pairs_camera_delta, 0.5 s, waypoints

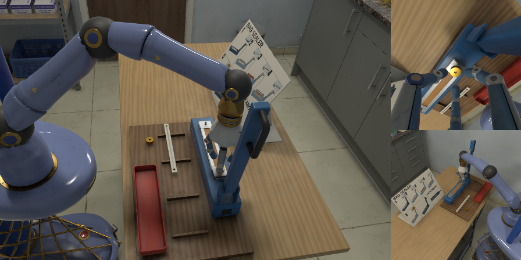R 73 84 917, -7 73 68, -95 16 -27, 37, tips 0 -27 146, 23 13 146, -23 13 146. Base. Camera 818, 7 -73 -68

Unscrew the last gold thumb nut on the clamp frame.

position x=-1 y=+23 z=+21 grip=-1 thumb thumb_x=+0 thumb_y=+0 thumb_z=+0 index index_x=+0 index_y=+0 index_z=+0 middle middle_x=+1 middle_y=+0 middle_z=+0 | base forward=+0 left=+0 turn_left=+0.0
